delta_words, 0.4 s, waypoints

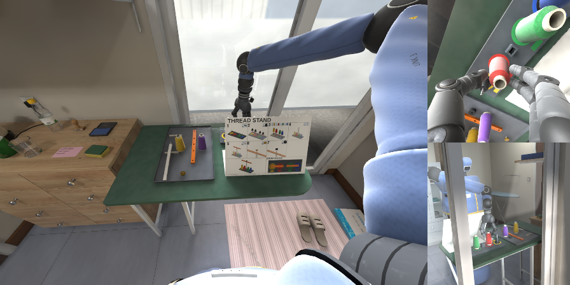R 163 525 736, 1 100 -1, 54 -1 -84, 42, tips 0 -33 177, 15 31 179, -15 31 178. Base. Camera 637, 0 68 73, 100 0 0

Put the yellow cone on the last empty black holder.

R right 0 tipleft 1 open 19t500491500i500511500m500510500 B500500500
